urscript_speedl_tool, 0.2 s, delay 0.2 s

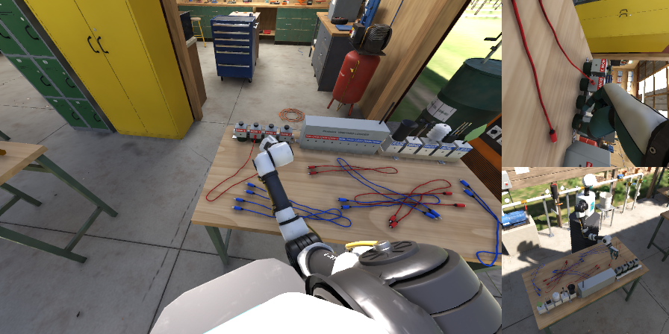R 109 556 585, 47 69 55, -76 0 65, 10, tips 15 29 124, 15 65 125, 6 44 74, -10 40 66, -21 39 60. Base. Head -22 48. Camera 635, 0 75 66, 100 0 0

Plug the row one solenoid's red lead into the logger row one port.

speedl(in_tool([0.015, -0.023, 0.060, 0.05, 0.01, 0.05]), a=5)
rq_move(230)
set_thumb([0.000, 0.000, 0.000])
set_index([0.000, 0.000, 0.000])
set_middle([0.000, 0.000, 0.000])
set_ring([0.000, 0.000, 0.000])
set_little([0.000, 0.000, 0.000])
set_base([0.000, 0.000, 0.00])
set_head([0.00, 0.00])
